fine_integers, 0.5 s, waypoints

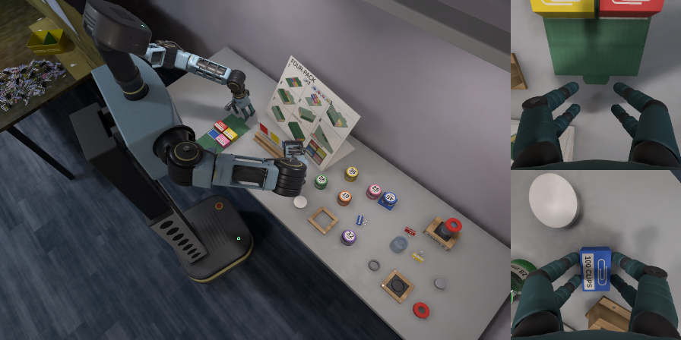R 424 -223 20, -6 -7 -100, -75 67 0, 42, tips 19 -30 131, 19 28 131, -19 28 131, -19 -29 130. L 437 196 38, 5 0 -100, -21 98 -1, 47, tips 19 32 131, 19 -31 131, -19 -32 131, -19 31 131. Base. Camera 59 -713 1233, 19 45 -87, 85 -52 -8
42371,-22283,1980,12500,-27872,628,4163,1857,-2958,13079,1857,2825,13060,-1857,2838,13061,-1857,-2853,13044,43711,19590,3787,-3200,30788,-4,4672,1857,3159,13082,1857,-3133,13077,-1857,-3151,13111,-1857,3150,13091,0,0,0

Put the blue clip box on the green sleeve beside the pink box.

42379,-22285,1993,12498,-27875,629,2055,1857,-1816,12874,1857,1240,12719,-1857,1286,12709,-1857,-1372,12750,43714,19573,3791,-3200,30787,-4,4627,1857,3126,13087,1857,-3164,13080,-1857,-3155,13115,-1857,3141,13094,-3,14,0
